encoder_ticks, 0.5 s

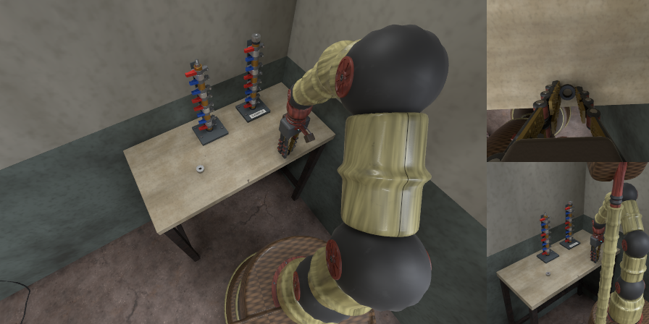R joints 15 4 38 99 0 39 -32, 505 -123 742, 0 0 -100, 29 -96 0, 27. Torso joints 22. Base. Camera 42 173 1498, 51 -13 -85, -25 -97 0
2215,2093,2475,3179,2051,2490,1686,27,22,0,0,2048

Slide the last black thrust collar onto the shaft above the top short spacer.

2213,2078,2463,3183,2051,2513,1688,18,22,0,0,2048
